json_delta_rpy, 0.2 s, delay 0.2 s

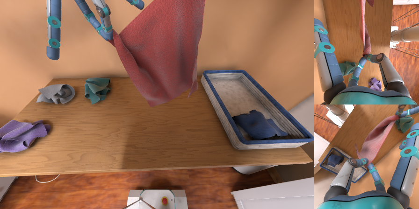R 408 -62 362, 1 18 -98, 100 1 1, 0, tips 0 -3 121, 98 0 107, 0 7 122, -98 0 107. L 405 97 284, 1 -32 -95, -70 -68 22, 0, tips 0 3 121, 98 0 107, 0 -10 123, -99 0 106. Base. Head 0 48. Camera 155 0 355, 67 0 -74, 0 -100 0

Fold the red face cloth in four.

{"right": {"position": {"x": 0.2, "y": 4.7, "z": 7.4}}, "left": {"position": {"x": 0.2, "y": -6.6, "z": -10.8}, "rotation": {"roll": -5.1, "pitch": -1.4, "yaw": -2.9}}}
